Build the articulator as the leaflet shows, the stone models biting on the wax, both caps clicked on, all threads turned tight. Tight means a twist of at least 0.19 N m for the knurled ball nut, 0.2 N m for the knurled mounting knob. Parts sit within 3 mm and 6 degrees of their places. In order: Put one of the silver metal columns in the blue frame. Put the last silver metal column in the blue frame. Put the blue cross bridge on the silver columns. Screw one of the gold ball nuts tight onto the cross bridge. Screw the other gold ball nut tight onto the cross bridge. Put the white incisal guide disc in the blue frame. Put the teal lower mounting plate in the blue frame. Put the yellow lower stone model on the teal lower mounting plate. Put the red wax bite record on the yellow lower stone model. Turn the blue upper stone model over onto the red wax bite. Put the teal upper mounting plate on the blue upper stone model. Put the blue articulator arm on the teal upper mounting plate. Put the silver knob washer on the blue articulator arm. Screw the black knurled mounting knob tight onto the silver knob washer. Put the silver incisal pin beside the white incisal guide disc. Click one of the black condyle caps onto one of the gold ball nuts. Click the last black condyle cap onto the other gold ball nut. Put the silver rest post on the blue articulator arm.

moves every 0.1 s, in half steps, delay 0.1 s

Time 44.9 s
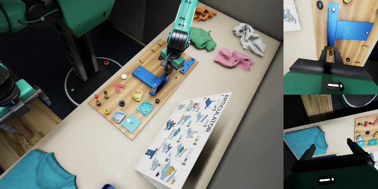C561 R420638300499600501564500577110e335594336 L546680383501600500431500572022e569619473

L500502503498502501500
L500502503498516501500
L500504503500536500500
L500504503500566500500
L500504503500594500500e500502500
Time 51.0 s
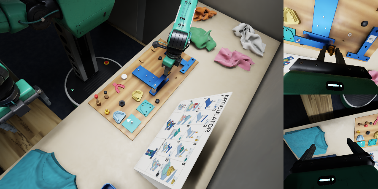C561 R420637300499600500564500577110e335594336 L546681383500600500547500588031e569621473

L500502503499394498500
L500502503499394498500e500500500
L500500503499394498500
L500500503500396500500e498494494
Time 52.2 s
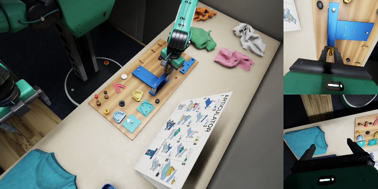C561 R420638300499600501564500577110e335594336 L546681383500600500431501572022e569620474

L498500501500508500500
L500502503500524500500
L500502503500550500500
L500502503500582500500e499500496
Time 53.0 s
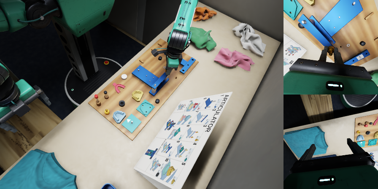C561 R420638300499600500564500577110e335594336 L546681383501600500511500599022e569621474

L498502501500610500500
L498502501503612500500
L498502501503610500500e498496494
L498502501500610500500
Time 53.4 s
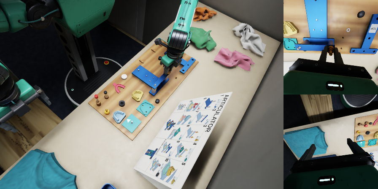C561 R420637300499600500564500577110e335594336 L546681383501600500581500559022e569622474

L498502501500610500500
L498502501500612500500e499504496
L498502501500610500500
L498502501500610500500
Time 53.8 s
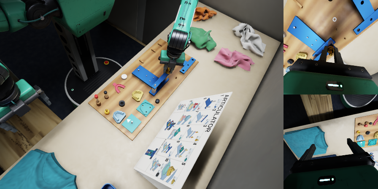C561 R420637300499600500564500577110e335594336 L547681383501600500598499481022e569622474

L498502501501610502500e498500494
L498502501501612502500
L497502500500612500500
Re506494501 L497502503500610500500e499498496
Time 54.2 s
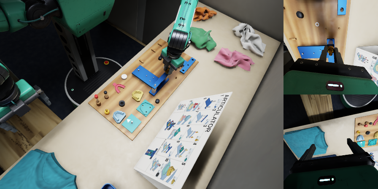C561 R420638300499600501564500577110e335594336 L547681383501600500553499415022e569622474

L497502503501612502500
L497500503501614502500
L497500503501610502500e499502496
L497500503501610502500
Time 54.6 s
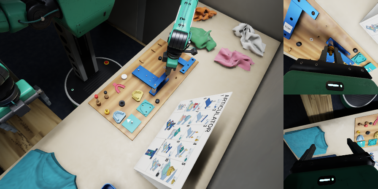C561 R420638300499600501564500577110e335594336 L547681383501600500473500404022e569623474

L497500503501610502500e498498494
L497502503501610502500
L497500503501612502500
L497500503501610502500e497498497
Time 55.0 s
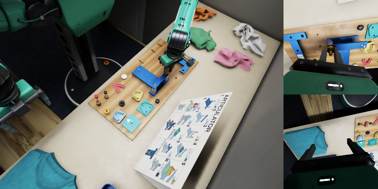C561 R420638300499600500564500577110e335594336 L547681383501600499411500454022e569623474

L497500503500584500500
L497500503500544500500
hold
hold
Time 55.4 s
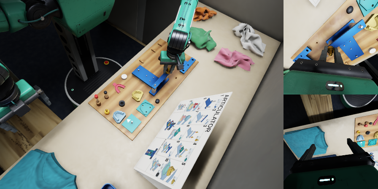C561 R420637300499600501564500577110e335594336 L546681383501600499400501502022e569623474

hold
L498500504500500500510
L498500504500498500509
L500500503
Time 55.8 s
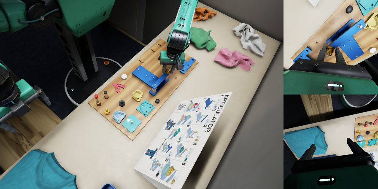C561 R420638300499600501564500577110e335594336 L546681383501600500400501502032e569623474

hold
L500502503500476500500
L500502503500436500500
L500502503500406500500e498494494
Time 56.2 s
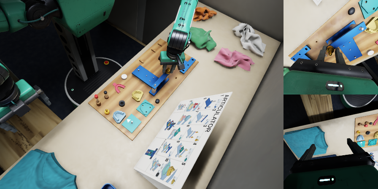C561 R420638300499600501564500577110e335594336 L546681383501600500401501489031e569623474

L500500503500394500500
L500500503499394498500
L500500503499396498500
L500502503500396500500e499498496
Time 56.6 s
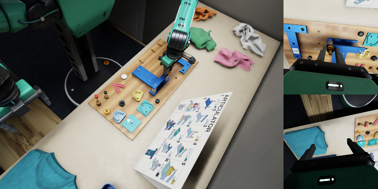C561 R420637300499600501564500577110e335594336 L546681383501600500437500423031e569623474

L500500503500394500500
L500502503500394500500e499492498
L500504503500394500500
L501500502499394498500
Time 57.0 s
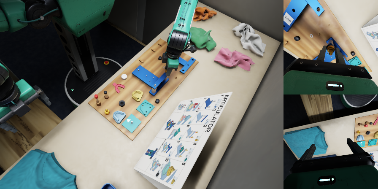C561 R420638300499600501564500577110e335594336 L546681383500600500511500401031e569622474

L500498503499396498500
L500500503500396500500e498492494
L500502503500394500500
L500500503500394500500
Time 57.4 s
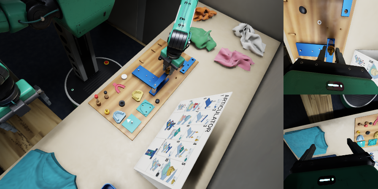C561 R420638300499600501564500577110e335594336 L546681383501600500577499436031e569622474

L500500503500394500500
L500502503500396500500e499498496
L498502501499396498500
L500502503499394498500e500496500
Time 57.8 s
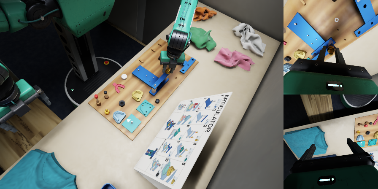C561 R420637300499600501564500577110e335594336 L546681383500600500600500500031e569622473

L500502503500396500500
L500500503500394500500e499492498
L500502503499394498500
L500500503499394498500
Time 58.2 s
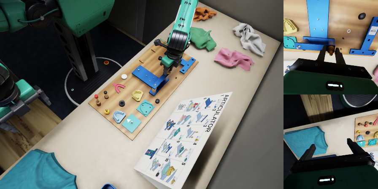C561 R420638300499600501564500577110e335594336 L546681383501600500564499577031e569621473

L500498503498394501500e500496500
L500502503498394501500
L500502503499396498500
L500502503499394498500e498494494
